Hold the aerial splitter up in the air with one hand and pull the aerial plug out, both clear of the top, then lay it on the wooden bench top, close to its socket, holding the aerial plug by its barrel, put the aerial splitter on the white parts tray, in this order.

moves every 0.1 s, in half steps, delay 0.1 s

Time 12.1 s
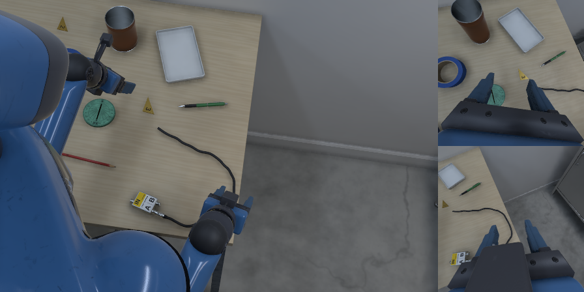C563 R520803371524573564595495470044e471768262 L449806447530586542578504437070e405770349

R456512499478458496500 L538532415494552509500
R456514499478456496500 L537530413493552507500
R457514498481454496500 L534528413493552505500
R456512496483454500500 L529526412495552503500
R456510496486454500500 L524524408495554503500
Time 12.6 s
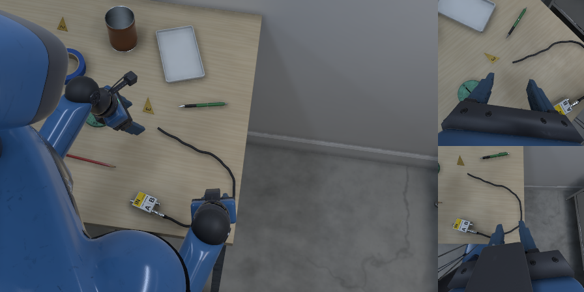C563 R508806371502584555599489513034e473770267 L458815424539590520538504408070e398768341

R456512496488452501500 L516522407494554502500
R456512496490452502500 L508518407496552501500
R457510498492452503500 L504516407496552501500
R457510498495452503500 L503516406496554498500
R457510498496452505500 L502514408495552496500
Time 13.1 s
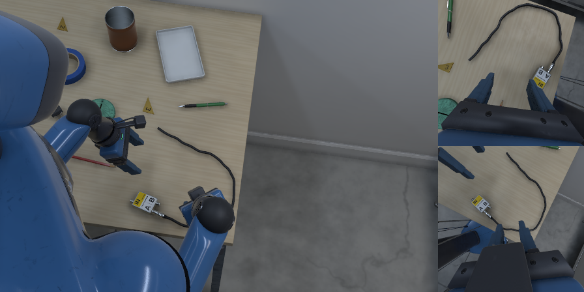C563 R496809370478588543583493556034e476771273 L461820398542591496489501401070e389764336

R456510496499452506500 L501512414495548493500
R456508496503454508500 L499510432497538495500
R461508496503458508500 L500508454497526495500
R470504499503466508500 L500504476498512497500
R480502499502476506500
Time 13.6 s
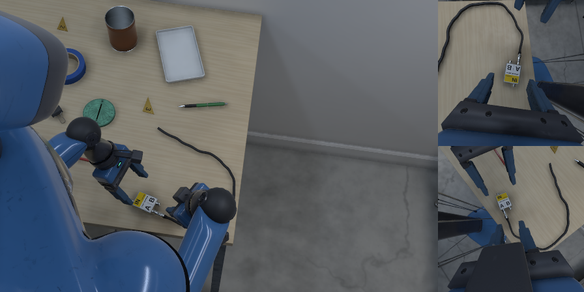C563 R485812369458585531554496584034e479772278 L461822382542589481459500409070e382761335

R489502498
R497500499501498502500
hold
R502500499500500500500
R500500500 L502504499
